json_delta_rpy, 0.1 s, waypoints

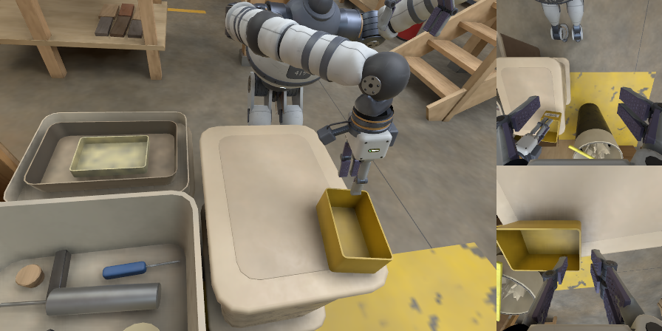R 593 -59 856, 7 21 -97, -98 19 -3, 40. L 344 101 1066, 0 0 -100, 0 100 0, 120. Camera 890 -392 1251, -65 21 -73, 18 98 12

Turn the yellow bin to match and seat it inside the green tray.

{"right": {"position": {"x": 0.0, "y": 0.0, "z": -27.0}, "rotation": {"roll": 0.0, "pitch": 0.1, "yaw": 0.0}}, "left": {"position": {"x": 0.2, "y": 0.4, "z": 0.5}}}
